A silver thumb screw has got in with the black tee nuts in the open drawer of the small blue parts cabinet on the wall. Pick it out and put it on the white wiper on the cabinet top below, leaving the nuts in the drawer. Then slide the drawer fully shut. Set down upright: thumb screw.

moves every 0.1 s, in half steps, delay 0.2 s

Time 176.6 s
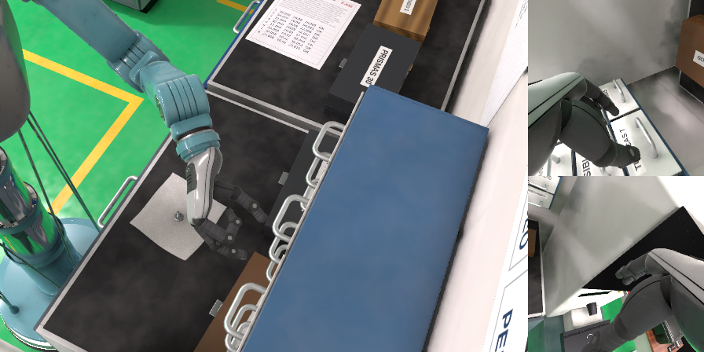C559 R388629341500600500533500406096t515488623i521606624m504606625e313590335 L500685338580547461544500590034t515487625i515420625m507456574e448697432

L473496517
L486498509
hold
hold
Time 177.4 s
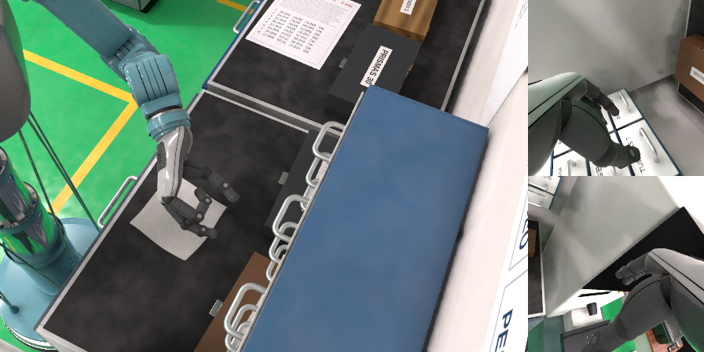C559 R388629341500600500533500406096t515488623i521606624m504606625e313590335 L490684344580547462544500590034t515487625i515420625m507456574e444700437

hold
hold
hold
hold
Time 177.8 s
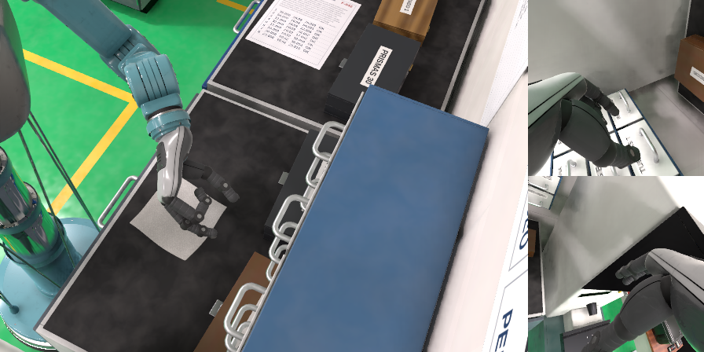C559 R388629341500600500533500406096t515488623i521606624m504606625e313590335 L490684344580547462544500590034t515487625i515420625m507456574e444700437

hold
hold
hold
hold
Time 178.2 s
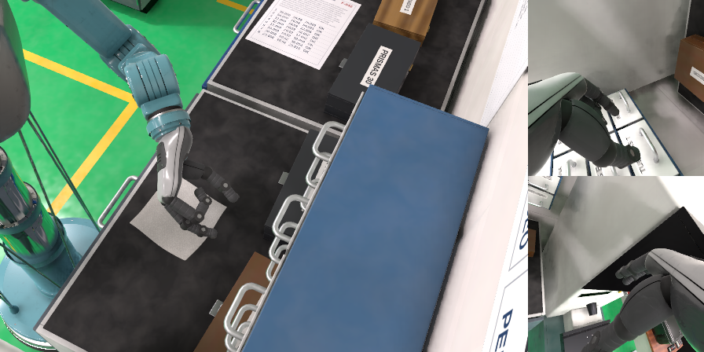C559 R388629341500600500533500406096t515488623i521606624m504606625e313590335 L490684344580547462544500590034t515487625i515420625m507456574e444700437

done
